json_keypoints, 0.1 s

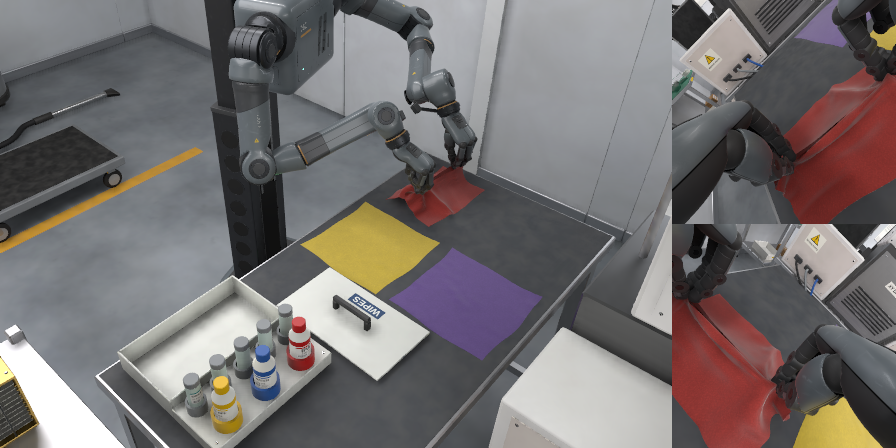R 493 -136 64, 1 0 -100, 99 -13 1, 0, tips 15 45 120, 24 51 125, 6 50 121, -14 43 56. L 548 20 63, 0 -1 -100, -88 47 -1, 0, tips 15 -42 124, 24 -52 124, 6 -50 125, -14 -43 56. Base. Camera 861 -1467 1039, -32 71 -63, 91 41 0
{"right": {"points": [492.5, -135.4, 184.0, 483.4, -134.4, 64.0, 503.3, -137.0, 64.1], "thumb": [15.2, 45.2, 120.3], "index": [23.8, 51.0, 125.1], "middle": [5.6, 50.4, 121.2], "ring": [-13.6, 42.7, 56.0]}, "left": {"points": [547.4, 20.9, 183.3, 539.2, 24.8, 63.3, 556.9, 15.5, 63.4], "thumb": [15.0, -42.0, 123.5], "index": [23.9, -52.1, 123.9], "middle": [5.6, -49.9, 124.9], "ring": [-13.5, -42.6, 56.1]}, "base": [0.0, 0.0, 0.000]}

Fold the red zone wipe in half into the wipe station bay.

{"right": {"points": [492.9, -135.3, 202.9, 483.8, -134.2, 82.8, 503.6, -136.9, 83.0], "thumb": [20.2, 66.1, 109.8], "index": [21.8, 31.5, 115.9], "middle": [5.6, 44.1, 117.4], "ring": [-13.4, 42.5, 56.2]}, "left": {"points": [547.4, 21.4, 200.7, 539.0, 25.4, 80.7, 556.7, 16.1, 80.8], "thumb": [21.8, -74.1, 106.5], "index": [23.2, -38.0, 117.4], "middle": [5.6, -35.0, 115.9], "ring": [-13.4, -42.6, 56.0]}}
